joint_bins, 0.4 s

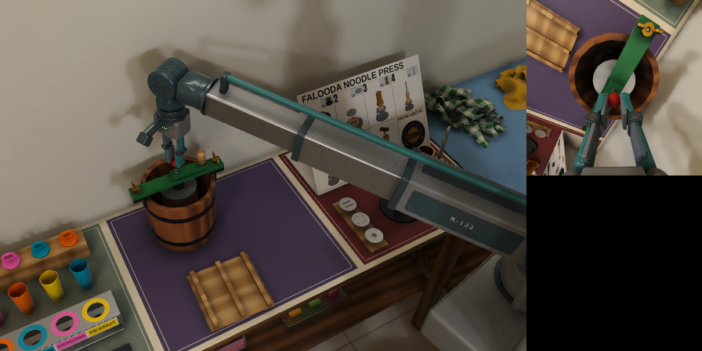R joints -26 98 196 190 4 -97 -83, 801 378 266, -2 7 -100, 95 32 0, 16. Torso joints 669. Base. Camera -62 837 1234, 52 -44 -73, -64 -77 1

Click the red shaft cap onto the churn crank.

128 126 127 127 128 130 128 0 128 128 128 128
